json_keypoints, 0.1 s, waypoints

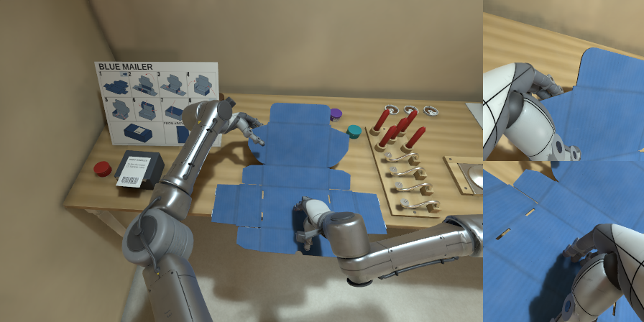R 545 121 24, -7 13 -99, 100 7 -6, 104, tips 9 -10 133, 24 112 135, 7 114 135, -11 113 131. L 806 251 126, -21 -81 -54, -93 0 36, 60, tips 13 -15 134, 25 -95 135, 6 -87 135, -11 -88 131. Base. Camera 253 273 743, 59 5 -81, 7 -100 -1
{"right": {"points": [553.4, 106.1, 142.3, 483.6, 117.1, 27.3, 606.8, 125.6, 19.9], "thumb": [8.7, -10.1, 133.0], "index": [24.4, 112.3, 134.9], "middle": [6.7, 113.8, 135.1], "ring": [-11.3, 113.2, 131.3]}, "left": {"points": [831.0, 348.4, 191.3, 768.2, 251.1, 140.2, 843.3, 250.8, 111.7], "thumb": [12.7, -14.6, 133.8], "index": [24.6, -95.0, 135.0], "middle": [6.5, -87.2, 135.5], "ring": [-11.2, -87.9, 131.4]}, "base": [0.0, 0.0, 0.000]}

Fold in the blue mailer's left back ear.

{"right": {"points": [556.8, 104.5, 126.9, 480.8, 115.3, 15.9, 603.3, 124.9, 1.9], "thumb": [9.3, -9.7, 133.5], "middle": [5.6, 106.8, 138.2], "ring": [-11.4, 113.0, 131.4]}, "left": {"points": [797.6, 340.2, 242.5, 726.1, 268.5, 168.2, 796.7, 252.9, 152.2], "thumb": [13.7, -18.5, 133.8], "index": [24.6, -91.0, 135.0], "middle": [6.5, -86.2, 135.5], "ring": [-11.2, -85.3, 131.4]}, "base": [-0.1, 0.1, 0.001]}
